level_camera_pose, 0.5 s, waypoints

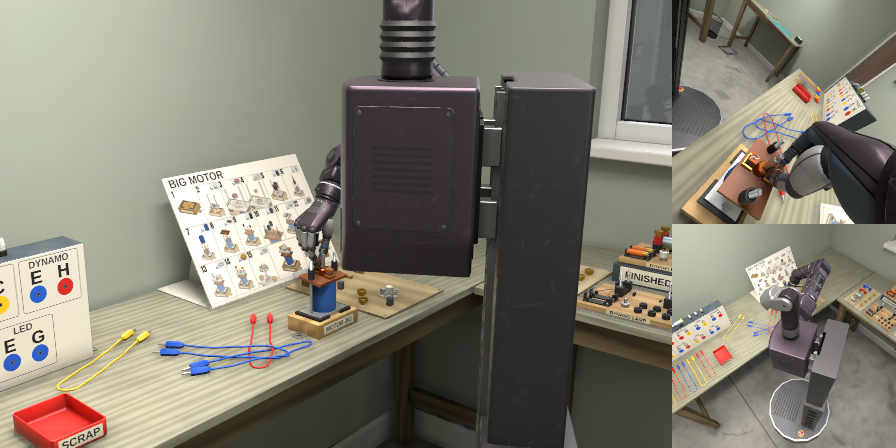R -36 459 1432, 0 100 0, -65 0 -76, 1, tips 13 29 104, 13 49 106, 5 37 56, -8 34 51, -18 33 46. Base. Camera 599, 0 26 97, 100 0 0
R491615608500600500435500424001t500500500i500500500m500500500r500500500l500500500 B500500500

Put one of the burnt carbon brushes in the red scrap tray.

R486608603500600500435500424000t501512496i502487495m500500498r500500498l500501498
